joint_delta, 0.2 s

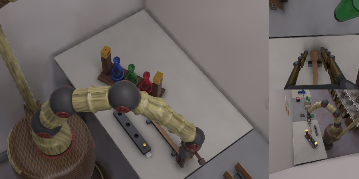R joints 24 28 31 83 1 38 -131, 588 -247 37, 0 1 -100, -96 -28 0, 52. Torso joints 270. Base. Camera 147 -719 1756, 17 46 -87, 94 -33 1

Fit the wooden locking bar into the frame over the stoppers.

R500501501500500497500470 B500500500
